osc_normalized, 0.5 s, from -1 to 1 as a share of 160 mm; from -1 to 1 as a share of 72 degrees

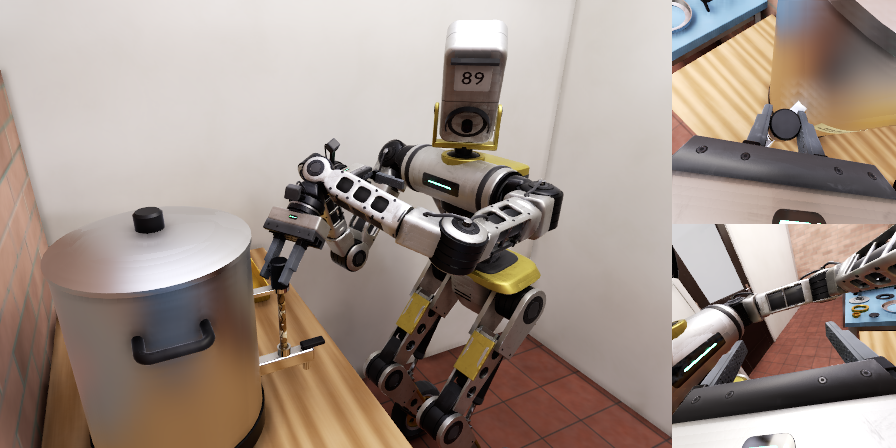R 286 1 347, -28 96 -7, 96 28 -6, 110. L 598 76 274, 65 28 -71, 40 -92 0, 33. Base. Camera 933 767 702, -51 -76 -40, -83 56 0

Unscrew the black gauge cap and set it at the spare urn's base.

[0.000, 0.000, 0.000, 0.000, 0.000, 0.000, -1.00, -0.020, 0.030, 0.007, -0.001, -0.007, 0.336, 0.17, 0.000, 0.000, 0.000]
